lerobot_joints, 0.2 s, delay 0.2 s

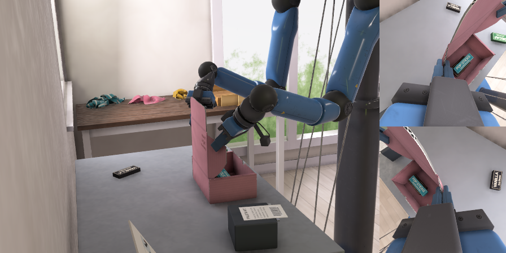R joints 1 3 114 28 -82 -37, 556 -117 201, 53 46 -71, 66 -75 0, 6. L joints 9 21 90 43 -94 -65, 613 151 200, 30 -64 -71, -91 -42 0, 6. Torso joints 805. Base. Camera 1246 1288 622, -42 -87 -27, -90 44 -5
{"right_j1.pos": 0.6, "right_j2.pos": 3.3, "right_j3.pos": 113.7, "right_j4.pos": 28.0, "right_j5.pos": -81.8, "right_j6.pos": -36.9, "right_grip.pos": 7, "left_j1.pos": 9.5, "left_j2.pos": 20.8, "left_j3.pos": 89.6, "left_j4.pos": 42.9, "left_j5.pos": -94.2, "left_j6.pos": -64.8, "left_grip.pos": 7, "t1.pos": 804.5, "forward.pos": 0.0, "left.pos": 0.0, "turn_left.pos": 0.0}

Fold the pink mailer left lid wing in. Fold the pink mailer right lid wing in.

{"right_j1.pos": -12.6, "right_j2.pos": -1.4, "right_j3.pos": 119.0, "right_j4.pos": 2.1, "right_j5.pos": -72.9, "right_j6.pos": -2.7, "right_grip.pos": 5, "left_j1.pos": 3.6, "left_j2.pos": 9.7, "left_j3.pos": 105.2, "left_j4.pos": 29.7, "left_j5.pos": -80.6, "left_j6.pos": -39.0, "left_grip.pos": 5, "t1.pos": 804.5, "forward.pos": 0.2, "left.pos": 0.0, "turn_left.pos": 0.0}
